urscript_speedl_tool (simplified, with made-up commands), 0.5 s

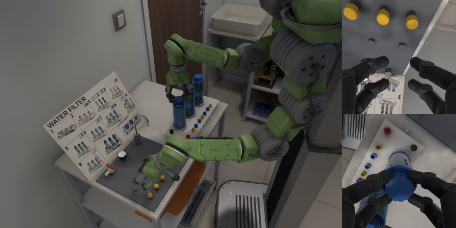R -4 708 904, 0 100 0, -100 0 -9, 22, tips 20 -18 146, 18 20 146, -18 20 146, -18 -19 146. L -151 806 566, -54 82 20, -35 0 -94, 28, tips 18 22 147, 18 -22 147, -18 -22 147, -18 22 147. Base. Camera 912, -4 66 75, 100 5 0

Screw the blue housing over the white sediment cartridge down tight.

right: speedl(in_tool([0.001, 0.000, 0.000, 0.00, 0.00, 0.00]), a=5)
right: rq_move(178)
right: set_thumb([-0.003, -0.018, 0.002])
right: set_index([0.000, 0.013, 0.002])
right: set_middle([0.000, 0.014, 0.002])
right: set_ring([0.000, -0.016, 0.002])
left: speedl(in_tool([0.000, 0.000, 0.000, 0.00, 0.00, 0.00]), a=5)
left: rq_move(197)
left: set_thumb([0.000, 0.000, 0.000])
left: set_index([0.000, 0.000, 0.000])
left: set_middle([0.000, 0.000, 0.000])
left: set_ring([0.000, 0.000, 0.000])
set_base([0.000, 0.000, 0.000])
